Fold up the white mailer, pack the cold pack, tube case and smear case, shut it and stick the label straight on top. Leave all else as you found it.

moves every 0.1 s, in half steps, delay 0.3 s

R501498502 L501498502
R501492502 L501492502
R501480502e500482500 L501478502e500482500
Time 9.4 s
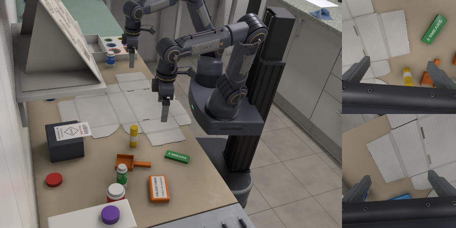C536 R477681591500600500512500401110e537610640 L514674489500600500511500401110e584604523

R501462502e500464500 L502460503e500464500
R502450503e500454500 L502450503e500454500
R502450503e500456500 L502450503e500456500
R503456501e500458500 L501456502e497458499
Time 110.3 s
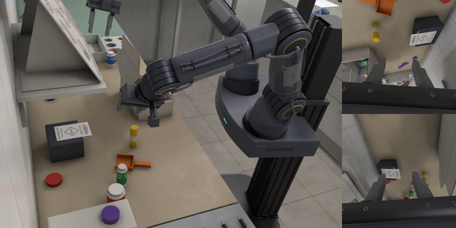C536 R451626532487594468592524531050e534584571 L487645449463579549408476469050e581571437

B497494502
B493483504
B487471508
B483460511
R503498505 B479451513
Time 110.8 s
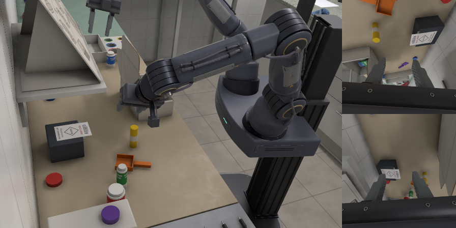C536 R452626533487594468592524532050e535584573 L488646450463579549408476469050e582571440

B477444515
B474440516
B474440516
B475441516
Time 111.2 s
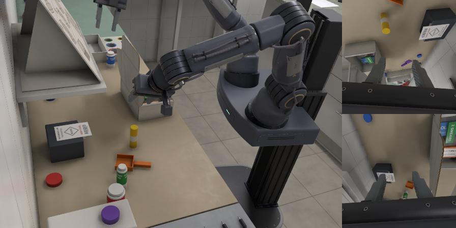C536 R457626548488594468591524535050e539584591 L496646467461579547409476466050e591571459

B477444515
B480452513
B483460511
B487471508
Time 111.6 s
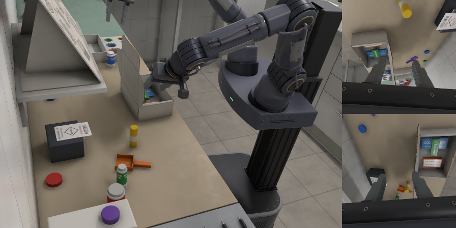C536 R463626567489594467589524539050e542584612 L506645487459579545411475461050e600571483

B492483505
R503498498
hold
hold
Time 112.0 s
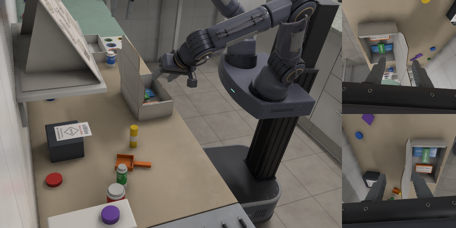C536 R466626577490594466588524541050e544584624 L511645499458579544412475459050e605571496

hold
hold
hold
hold
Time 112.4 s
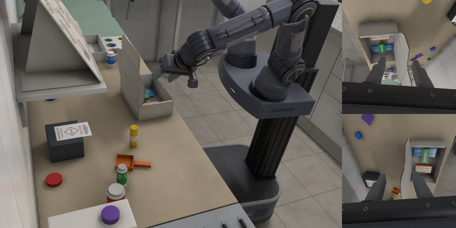C536 R466626576490594467588524541050e544584624 L511646497458579544412476459050e605571496

R502542503 L486516497
R503586505500502500500 L469534494
R502610506 L461546492499502498500
R503598505500502500500 L464540493
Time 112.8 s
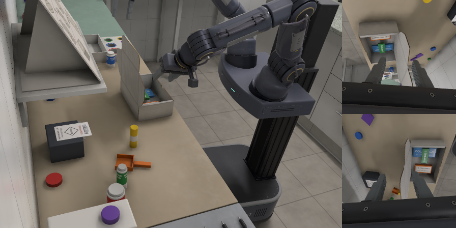C536 R466628576490594467588524541050e544583625 L510646497457579544412475459050e604572496

R503564505 L478526496
R502520503
hold
hold
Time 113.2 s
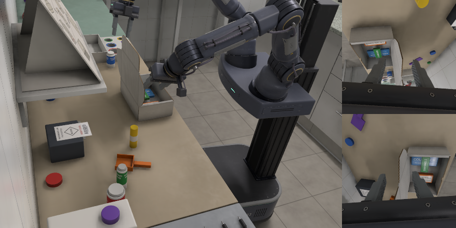C536 R466648577490594467588523540050e544583627 L503655496459579545411476460050e597577494

hold
hold
hold
hold
hold
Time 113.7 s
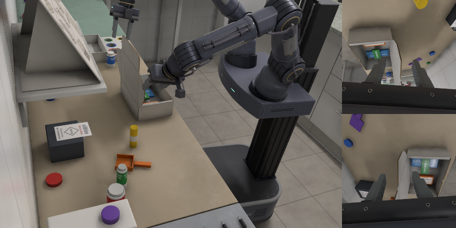C536 R466648577490594467588524540050e544583628 L503655496458579544412476460050e596578493

R498528497500500500492 L487522521500500500492
R494556492501500497500 L473546539501500497500
R495570489502500496500 L471558546501500494500
R499556488502502496500 L480546535502500496500
R514536496501502497492 L501528526502500499492
R525518505 L515514519
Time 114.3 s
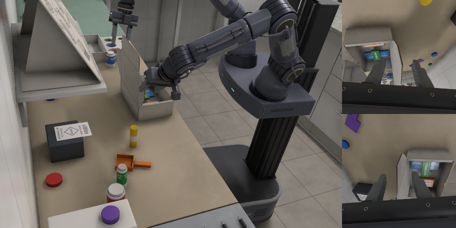C536 R465658575492594468589522540042e541587626 L498663502460580545411478460043e590581494

R529504512500500500492 L522504514501500497492
R527502511502500499500 L521500510
R514500507501500497492 L513500506501500497492
L507500503
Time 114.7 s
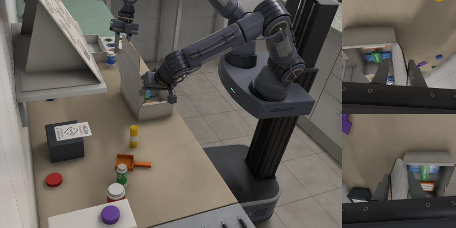C536 R469663575493595468589520540026e542586627 L500667506461580546411480460026e589581494

R501498502500500500492 L501500502500500500492
L501498502
R504500502500500500496 L501498502500500500496
hold
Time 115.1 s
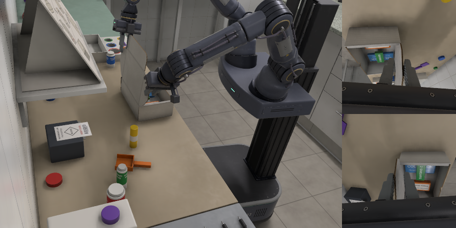C536 R470663576493595469590519540010e542585627 L501667506462580546411481460011e590581494

R503498501500500500497 L503498501500500500497
hold
hold
R503498501500502500500 L502498503500498500500
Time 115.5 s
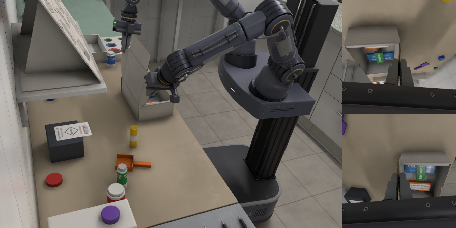C536 R470663576494595469590519540002e542585627 L501667506462580546410481460003e590581494

R508500504497514499500 L506500506504486502500
R513500506494530499500 L513500508505470504500
R521502506491548497500 L520502516508452504500
R525502505489560495500 L523502521511440505500
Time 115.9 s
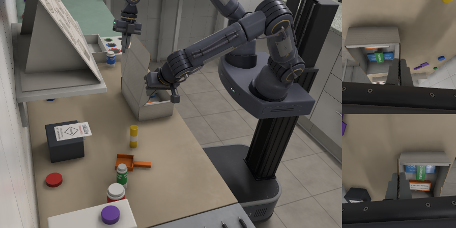C536 R471664576493595469591519536002e543585628 L501667506461580545412481456002e591580494

R529502500488568493500e542462487 L522502526513432506500
R531504496487574494500 L520504530513426506500
R531504492487576494500 L517504532513424506500
R531504489487576494500 L513504534513426506500
